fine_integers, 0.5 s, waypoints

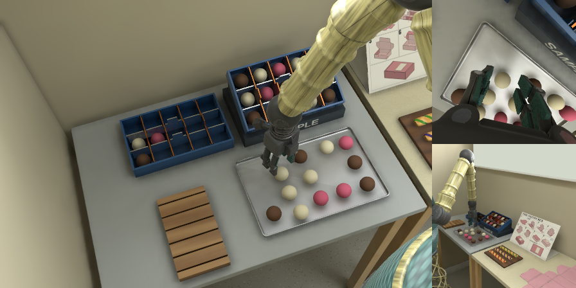R 579 -181 939, 1 0 -100, -14 -99 -1, 52. Base. Camera 180 387 2100, 41 -35 -84, -72 -69 -6
57900,-18127,93940,-31296,2126,-164,5242,0,0,0

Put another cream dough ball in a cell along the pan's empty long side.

58014,-18133,89315,-31336,2078,-137,5242,14,0,0
